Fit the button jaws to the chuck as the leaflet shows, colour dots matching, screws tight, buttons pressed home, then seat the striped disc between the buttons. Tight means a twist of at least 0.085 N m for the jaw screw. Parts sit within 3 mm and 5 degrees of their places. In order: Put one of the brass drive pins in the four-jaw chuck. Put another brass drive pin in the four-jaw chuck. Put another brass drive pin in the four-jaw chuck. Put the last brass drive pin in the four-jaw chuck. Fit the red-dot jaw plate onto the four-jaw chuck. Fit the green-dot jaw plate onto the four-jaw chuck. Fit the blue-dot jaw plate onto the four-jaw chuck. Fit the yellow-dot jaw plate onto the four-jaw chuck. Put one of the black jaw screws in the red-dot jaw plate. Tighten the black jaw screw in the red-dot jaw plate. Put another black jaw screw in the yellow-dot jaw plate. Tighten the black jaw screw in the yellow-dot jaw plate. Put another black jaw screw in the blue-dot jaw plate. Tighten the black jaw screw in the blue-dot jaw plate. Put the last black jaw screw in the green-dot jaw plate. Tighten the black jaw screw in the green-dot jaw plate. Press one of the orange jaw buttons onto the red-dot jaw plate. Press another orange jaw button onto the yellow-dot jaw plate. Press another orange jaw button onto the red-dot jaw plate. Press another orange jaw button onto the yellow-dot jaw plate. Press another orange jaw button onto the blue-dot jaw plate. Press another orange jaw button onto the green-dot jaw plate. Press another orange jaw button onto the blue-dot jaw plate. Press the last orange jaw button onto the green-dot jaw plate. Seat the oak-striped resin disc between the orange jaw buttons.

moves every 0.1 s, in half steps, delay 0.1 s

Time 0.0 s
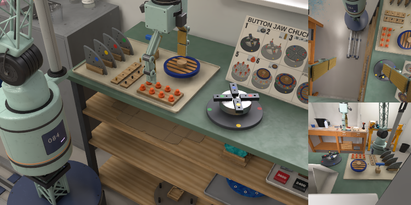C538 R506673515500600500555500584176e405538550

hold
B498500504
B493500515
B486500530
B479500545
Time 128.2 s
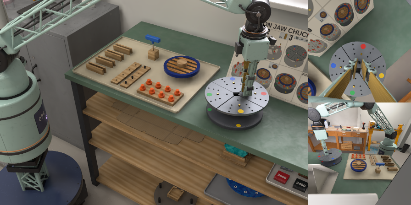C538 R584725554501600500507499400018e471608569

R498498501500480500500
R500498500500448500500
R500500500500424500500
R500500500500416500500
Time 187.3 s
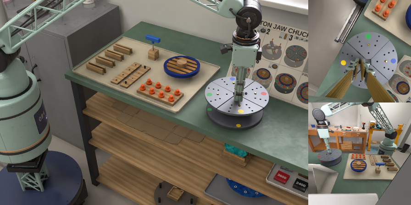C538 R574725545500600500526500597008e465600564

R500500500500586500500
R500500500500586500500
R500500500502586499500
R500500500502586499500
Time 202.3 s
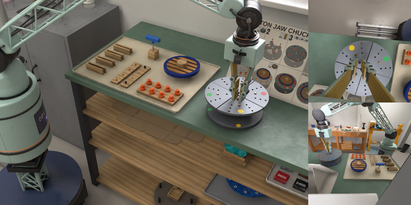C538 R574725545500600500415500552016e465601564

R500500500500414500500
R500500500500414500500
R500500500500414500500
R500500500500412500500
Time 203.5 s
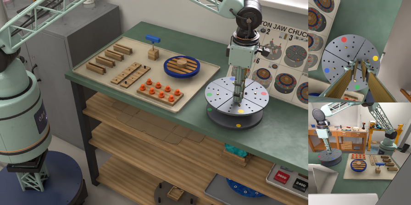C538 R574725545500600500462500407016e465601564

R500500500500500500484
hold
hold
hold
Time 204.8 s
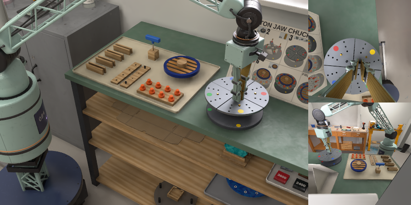C538 R574726545500600500421500439008e465601564

R500498500500588500500
R500498500500586500500
R500498500500586500500
R500498500500586500500
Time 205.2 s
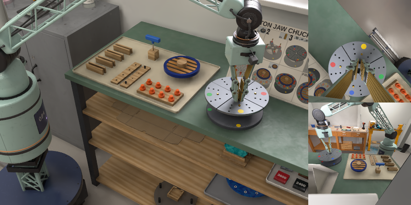C538 R574726545500600500400500497008e465601564

R500498500500586500500
R500498500500588500500
R500498500500588500500
R500498500500588500500
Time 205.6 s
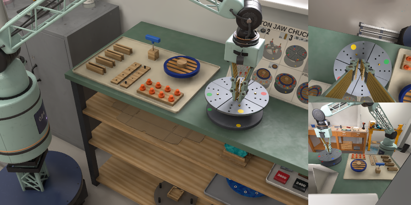C538 R574726545500600500417500556008e465601564

R500498500500586500500
R500498500500586500500
R500498500500586500500
R500498500500586500500
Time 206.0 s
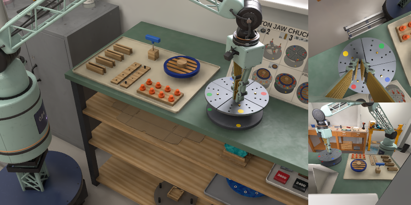C538 R574726545500600500466500594008e465601564

R500498500500586500500
R500498500500586500500
R500498500500586500500
R500498500500588500500
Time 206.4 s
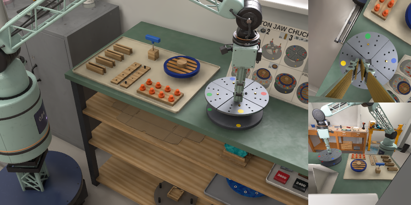C538 R574726545500600500527500596008e465601564

R500498500500588500500
R500498500500586500500
R500498500500586500500
R500498500500586500500
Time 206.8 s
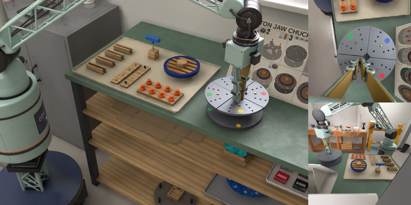C538 R574726545500600500579500562008e465601564

R500498500500586500500
R500498500500584500500
R500498500500584500500
R500498500500582500500
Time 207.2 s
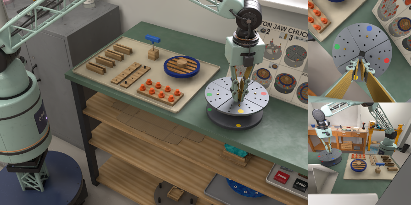C538 R574726545500600500600500505008e465601564

R500500500500582500500
R500500500500584500500
R500500500500584500500
R500500500500582500500
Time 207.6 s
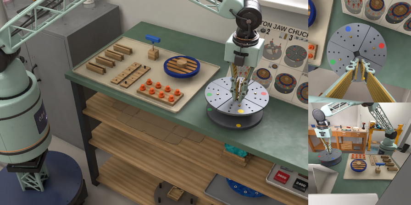C538 R574726545500600500585500448008e465601564

R500500500500582500500
R500500500500584500500
R500500500500584500500
R500500500500580500500
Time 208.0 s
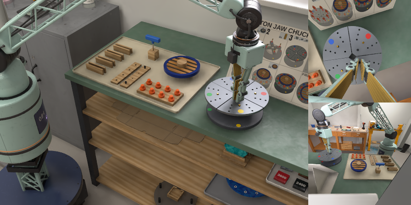C538 R574726545500600500541500409008e465601564

R500500500500554500500
hold
hold
hold
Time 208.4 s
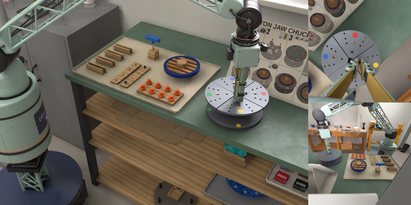C538 R574726545500600500503500400008e465601564

R500500500500500500510
R500500500500500500507
hold
hold
R500500500
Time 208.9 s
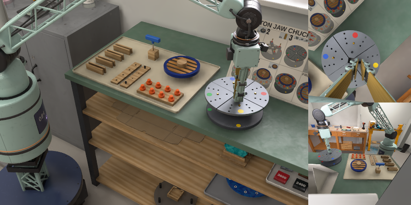C538 R574726545500600500503500400016e465601564

hold
R500500500500484500500
R500500500500454500500
R500500500500428500500
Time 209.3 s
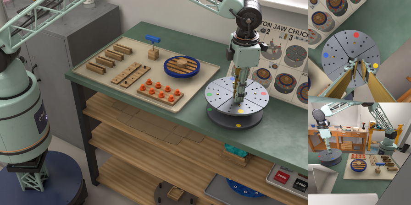C538 R574726545500600500511500401016e465601564

R500500500500418500500
R500500500500416500500
R500500500500416500500
R500500500500416500500
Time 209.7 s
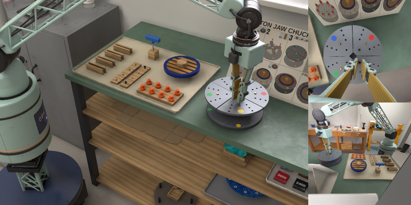C538 R574726545500600500564500423016e465601564

R500500500500416500500
R500500500500416500500
R500500500500418500500
R500500500500416500500
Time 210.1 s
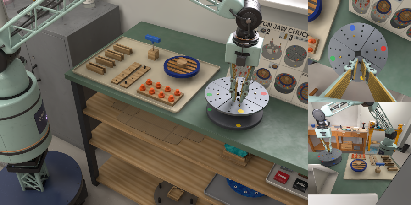C538 R574726545500600500596500473016e465601564

R500500500500416500500
R500500500500418500500
R500500500500418500500
R500500500500414500500
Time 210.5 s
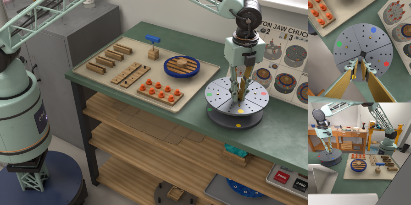C538 R574726545500600500595500532016e465601564

R500500500500412500500
R500500500500414500500
R500500500500414500500
R500500500500414500500
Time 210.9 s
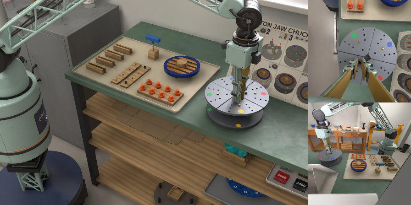C538 R574726545500600500558500581016e465601564

R500500500500412500500
R500500500500414500500
R500500500500414500500
R500500500500414500500
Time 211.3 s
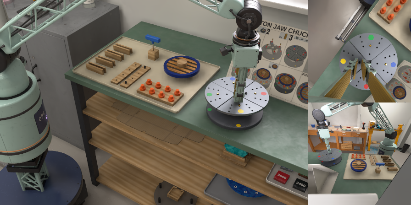C538 R574726545500600501500499600016e465601564

R500500500500412500500
R500500500500412500500
R500500500499414498500
R500500500499414498500
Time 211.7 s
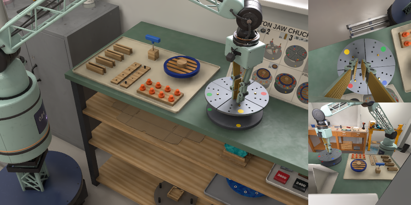C538 R574726545500600500441499581016e465601564

R500498500500414500500
R500500500498414501500
R500502500500414500500
R500500500500412500500
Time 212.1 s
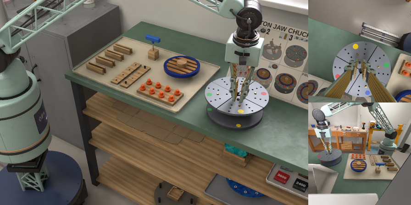C538 R574726545500600500405500531016e465601564

R499500498500412500500
R500500500500414500500
R500500500500414500500
R500500500500414500500
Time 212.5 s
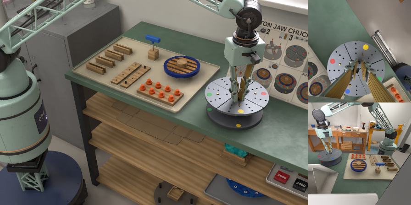C538 R574725545500600500405500470016e465601564

R500500500500412500500
R500498500500412500500
R500500500500412500500
R500500500500430500500
